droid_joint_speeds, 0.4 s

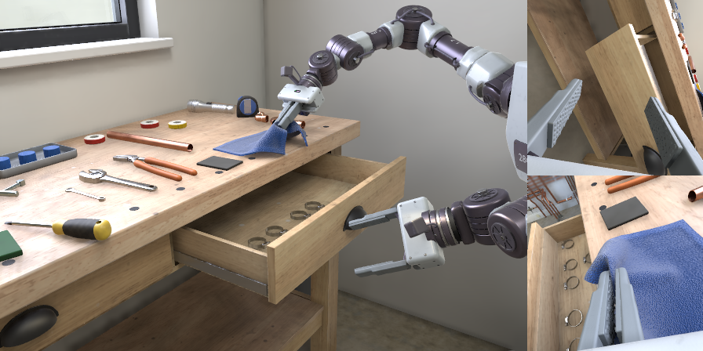R joints -31 117 21 102 -13 19 -79, 609 -335 214, 65 50 -57, 61 -79 0, 5. L joints 76 55 -95 135 -9 -52 -44, 541 92 98, 79 -46 -40, -11 -75 65, 79. Torso joints 523. Camera 813 847 523, -13 -93 -34, -99 15 -3

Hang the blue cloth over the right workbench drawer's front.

[0.01, 0.00, 0.00, 0.03, -0.01, -0.02, 0.01, 1.00, 0.00, 0.00, 0.00, 0.00, 0.00, 0.00, 0.00, 0.24, 0.000]
